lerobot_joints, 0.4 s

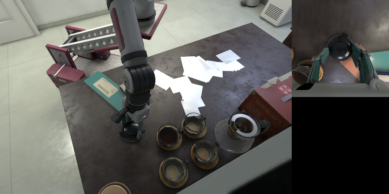R joints 84 55 24 79 142 -48 75, 511 -619 34, -8 -15 -99, -87 50 0, 68. Torso joints 324. Camera 640 -848 608, -18 54 -82, 95 33 0
{"j1.pos": 84.3, "j2.pos": 54.9, "j3.pos": 24.3, "j4.pos": 79.4, "j5.pos": 142.4, "j6.pos": -47.6, "j7.pos": 74.9, "grip.pos": 56, "t1.pos": 323.9}

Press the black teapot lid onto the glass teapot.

{"j1.pos": 84.3, "j2.pos": 55.0, "j3.pos": 24.2, "j4.pos": 79.6, "j5.pos": 142.3, "j6.pos": -47.3, "j7.pos": 75.1, "grip.pos": 56, "t1.pos": 323.9}
